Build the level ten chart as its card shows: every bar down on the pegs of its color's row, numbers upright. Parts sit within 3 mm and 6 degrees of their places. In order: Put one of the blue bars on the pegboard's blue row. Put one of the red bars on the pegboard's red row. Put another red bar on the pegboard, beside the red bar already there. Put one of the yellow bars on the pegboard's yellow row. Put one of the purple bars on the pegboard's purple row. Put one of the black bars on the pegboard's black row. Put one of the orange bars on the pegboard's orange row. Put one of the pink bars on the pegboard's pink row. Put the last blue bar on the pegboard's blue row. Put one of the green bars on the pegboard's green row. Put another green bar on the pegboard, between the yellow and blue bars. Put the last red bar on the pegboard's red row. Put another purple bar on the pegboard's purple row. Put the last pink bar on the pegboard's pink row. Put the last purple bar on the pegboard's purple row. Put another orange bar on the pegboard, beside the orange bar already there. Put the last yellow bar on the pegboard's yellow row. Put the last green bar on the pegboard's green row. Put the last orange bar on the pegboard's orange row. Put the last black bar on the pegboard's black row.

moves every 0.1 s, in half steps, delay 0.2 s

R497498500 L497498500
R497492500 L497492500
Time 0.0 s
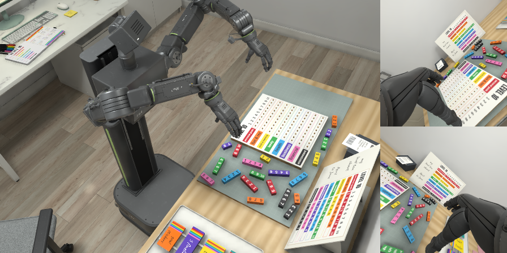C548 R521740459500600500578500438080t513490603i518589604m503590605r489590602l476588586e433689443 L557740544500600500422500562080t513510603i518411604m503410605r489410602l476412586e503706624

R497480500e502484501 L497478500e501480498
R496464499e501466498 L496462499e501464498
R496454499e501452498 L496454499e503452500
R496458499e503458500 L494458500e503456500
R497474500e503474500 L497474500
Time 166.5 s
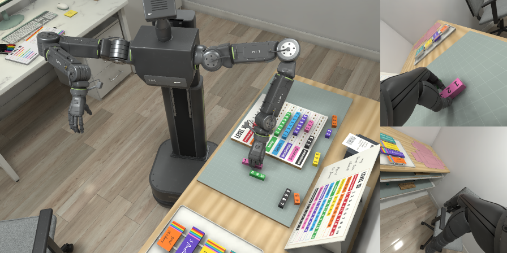C548 R379756489500600500479500402080t513490603i518589604m503590605r489590602l476588586e334715570 L549815471500600500541500591007t513474604i513446605m505463560r492470553l482467548e586719538

L518438513500486500500
L554452529500462500500
L591472547500438500500
L622488563500418500500
L637498573500406500500
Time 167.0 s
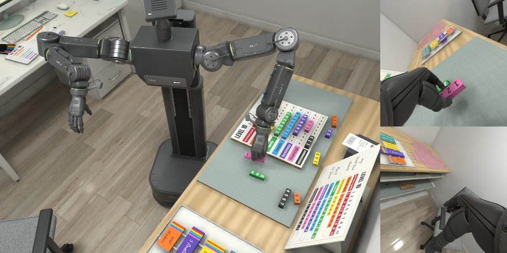C548 R378757489500600500479500402080t513490603i518589604m503590605r489590602l476588586e334715570 L557803475500600500523500597007t513474604i513446605m505463560r492470553l482467548e585709548

L643500575500400500500
L644502577500398500500
L644504577501400498500
L641506574501402498500
L625508566501414498500
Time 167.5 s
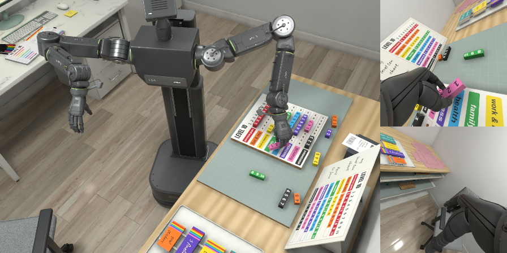C548 R379756489500600500479500402080t513490603i518589604m503590605r489590602l476588586e334715570 L584803489499600500459500591007t513474604i513446605m505463560r492470553l482467548e583712570

L603508552500428497500
L567508535500452497500
L537504521501474498500
L515502510501490498500
hold
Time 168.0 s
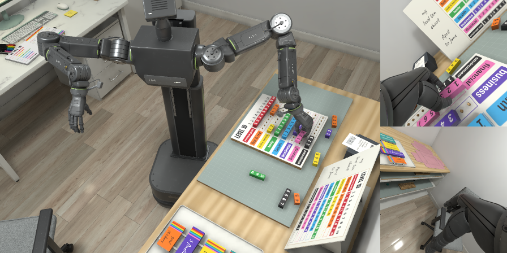C548 R379756489500600500479500402080t513490603i518589604m503590605r489590602l476588586e334715570 L607805501500600499418500557007t513474604i513446605m505463560r492470553l482467548e583715574

hold
L500498500
hold
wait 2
L499500502
L496504502
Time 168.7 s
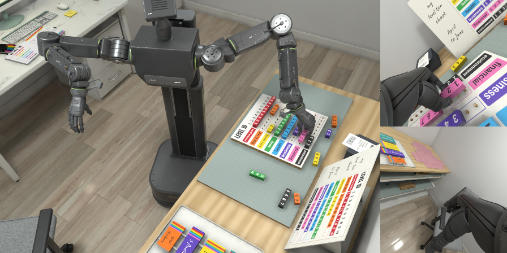C548 R379756489500600500479500402080t513490603i518589604m503590605r489590602l476588586e334715570 L608805501500600500416500555007t513474604i513446605m505463560r492470553l482467548e583715573

L496508502
L496510502
L499512502
L500512503
L500512503
L500512503
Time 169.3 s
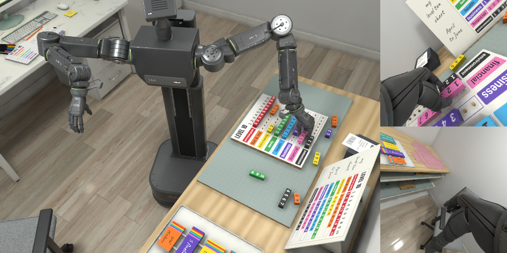C548 R379756489500600500479500402080t513490603i518589604m503590605r489590602l476588586e334715570 L608807501500600500416500555007t513474604i513446605m505463560r492470553l482467548e583716573

L500514503
L499514502
L499512502
L499508502
hold
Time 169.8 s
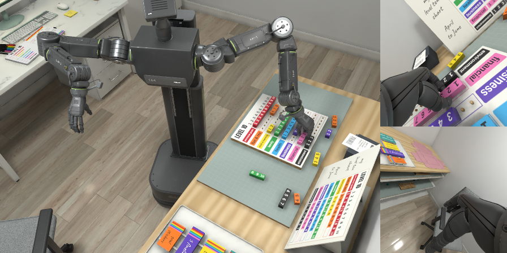C548 R379756489500600500479500402080t513490603i518589604m503590605r489590602l476588586e334715570 L608810501500600500416500555007t513474604i513446605m505463560r492470553l482467548e584718572

hold
Lt501494499i501506499
L502498501t500498500i500502500
L502496501t500501500i500499500
L502494501t500501500i500499500
L500492500t500502500i500498500
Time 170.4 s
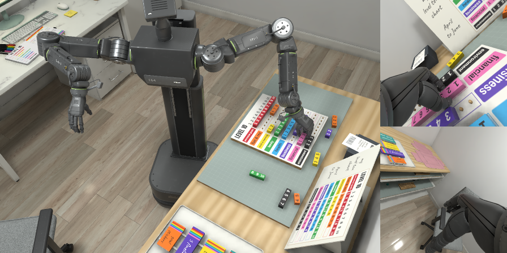C548 R379756489500600500479500402080t513490603i518589604m503590605r489590602l476588586e334715570 L608811501500600500416500555008t513475605i513445606m505463560r492470553l482467548e584718572

L500488500t500502500i500498500
L499478502
L500466503
L506462502t500501500m500500501r500499501l500500501
L519466505t500501500r500498502
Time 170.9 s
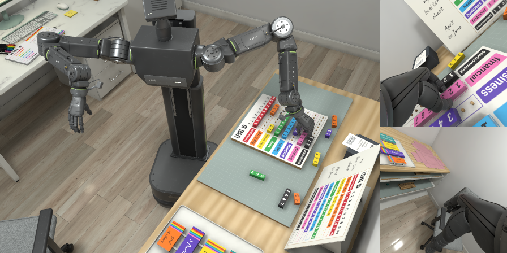C548 R379756489500600500479500402080t513490603i518589604m503590605r489590602l476588586e334715570 L608808501500600500416500555012t512477605i513443606m505463560r492470553l482467548e583716573

L549478513500496500500m500500502
L584490521500494500500t500501500r500498501l500500501e498490496
L615498528500492500500
L625500532500492500500m500500501r499499501l500500501
L615502528
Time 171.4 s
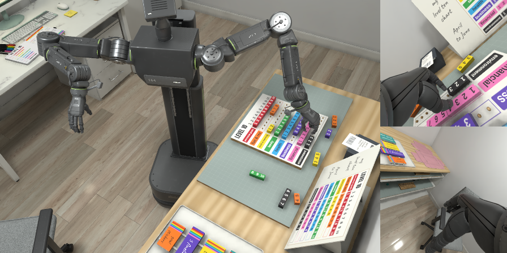C548 R378756489500600500479500402080t513490603i518589604m503590605r489590602l476588586e334716570 L621803504500600500415500553013t512478605i513442606m505463562r492467555l482467549e582712572

L594502524498494499500
L562502516
L535500511
hold
hold
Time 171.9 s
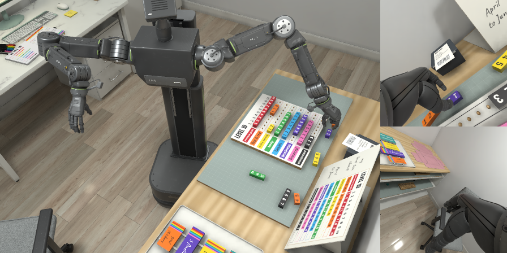C548 R379756489500600500479500402080t513490603i518589604m503590605r489590602l476588586e334716570 L639804508499600500413499550013t512479605i513442606m505463562r491467556l482467550e584711564

hold
hold
L500518503t500503500i500497500
L500536503501502498500
L500548503
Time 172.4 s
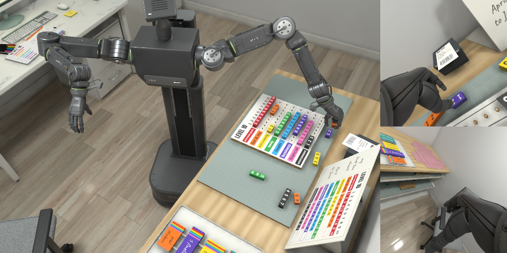C548 R379756489500600500479500402080t513490603i518589604m503590605r489590602l476588586e334716570 L640804509500600500413500549013t512479605i513442606m505463562r491467556l482467550e584711564

L499546502
L499536502
L497526500
L499514502
hold
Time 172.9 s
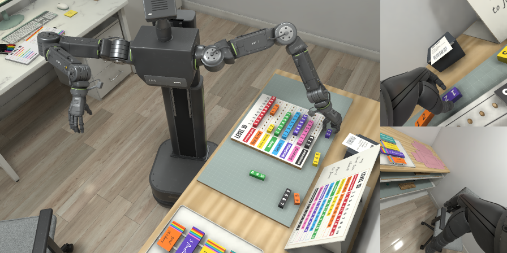C548 R379756489500600500479500402080t513490603i518589604m503590605r489590602l476588586e334716570 L640813509500600500414500550018t512482605i513439606m505463562r491467556l482467550e586718563

hold
hold
L499500502t501496500i500504500
Lt501494500i500506500
L499502502t500494500i500506500
L499502502t500495500i500506500
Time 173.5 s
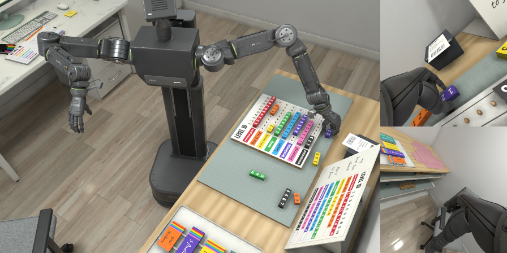C548 R379756489500600500479500402080t513490603i518589604m503590605r489590602l476588586e334716570 L640815509500600500413500550013t513479605i513442606m505463562r491467556l482467550e586719563

Lt500498499i500504499
Lt501493498i501508498m500500498r500499498l500500499
Lt500492498i501509497m500500497r500500497l501500498
Lt500491498
Lm500500497r500500498l501500498
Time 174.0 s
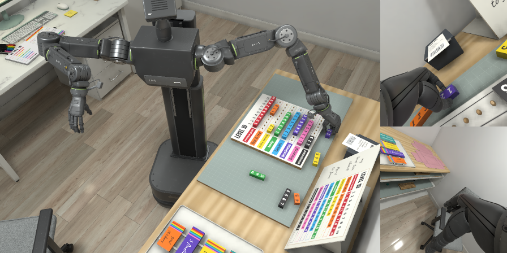C548 R379756489500600500479500402080t513490603i518589604m503590605r489590602l476588586e334716570 L640815509500600500413500550008t513475604i513447605m506463560r491466554l482467549e586720563

Lt501491498r500502499
hold
hold
Lr500501500
Lt501492498r500501500
hold
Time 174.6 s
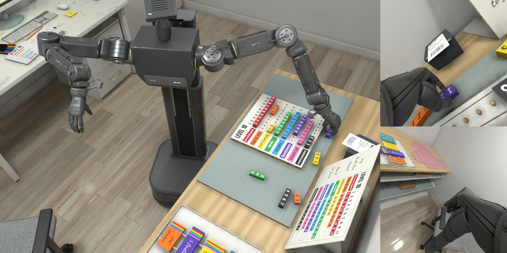C548 R379756489500600500479500402080t513490603i518589604m503590605r489590602l476588586e334716570 L640815509500600500413500550007t513475604i513447605m506463558r492469553l482467547e586720563

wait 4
L499476502
L499452502
L492436501
L480436499
L450454492499502502500
L418472486499504502500
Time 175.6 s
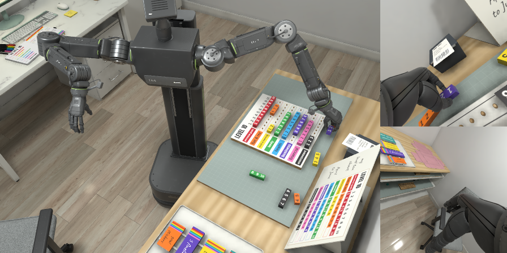C548 R379756489500600500479500402080t513490603i518589604m503590605r489590602l476588586e334716569 L639806509501600500413500550007t513475604i513447605m506463558r492469553l482467547e584713565

L390488481499506502500
L375496478
L367502478500504500500
L370506477500504500500
L386508480
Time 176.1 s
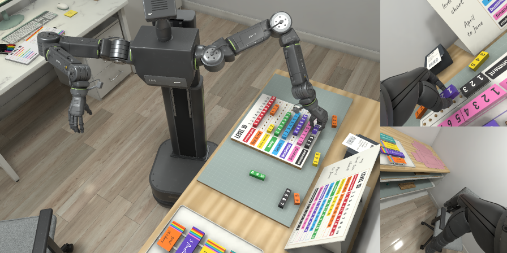C548 R379756489500600500479500402080t513490603i518589604m503590605r489590602l476588586e334715569 L617803505501600500415501552007t513475604i513447605m506463558r492469553l482467547e582712574

L408510483499504502500
L439508488
L465506495
L486504498
hold
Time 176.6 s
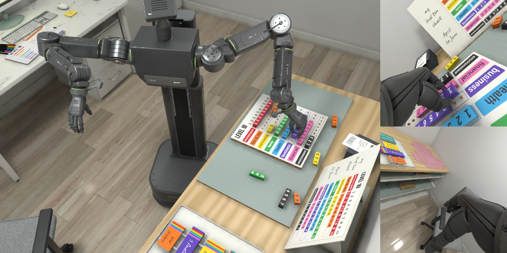C548 R379756489500600500479500402080t513490603i518589604m503590605r489590602l476588586e334716569 L599805501501600499416501554007t513475604i513447605m506463558r492469553l482467547e582716575

hold
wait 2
L497500503502502501500
L496502505
L498506506
L499510504
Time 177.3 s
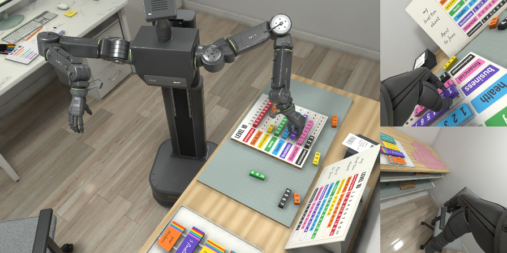C548 R379756489500600500479500402080t513490603i518589604m503590605r489590602l476588586e334716570 L598805501500600500416500555007t513475604i513447605m506463558r492469553l482467547e582716575

L500512503
L500514503
L500514503
L500514503
L500512500
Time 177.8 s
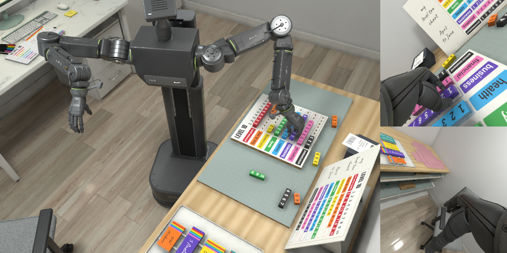C548 R379756489500600500479500402080t513490603i518589604m503590605r489590602l476588586e334716570 L598808502500600500417500555007t513475604i513447605m506463558r492469553l482467547e583717574

L500512500
L499512502
L499508502
hold
hold
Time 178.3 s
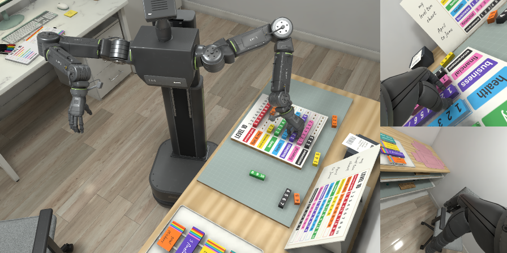C548 R379756489500600500479500402080t513490603i518589604m503590605r489590602l476588586e334716570 L598811502500600500417500555007t513475604i513447605m506463558r492469553l482467547e584719573

Lt501494499i501506499r500501500
Lt500498500i500502500r500501500
Lt500501500i500499500r500499500
Lt500502500r500499500
Lt500502500i500498500
L502498501t500503500i500498500
Li500497500
